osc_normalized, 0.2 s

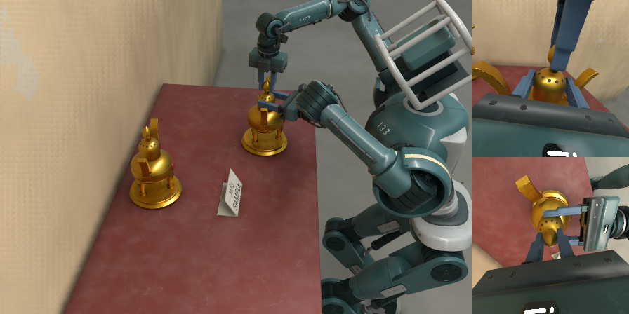R 471 -158 226, 0 -2 -100, -99 16 0, 26. L 470 -157 182, 96 -28 -3, -28 -96 0, 58. Base. Camera 279 1133 1021, 17 -75 -64, -98 -22 0

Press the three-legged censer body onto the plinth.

[0.002, 0.001, 0.000, 0.000, 0.000, -0.004, 1.00, 0.000, 0.000, 0.000, -0.001, -0.001, -0.007, 0.12, 0.000, 0.000, 0.000]
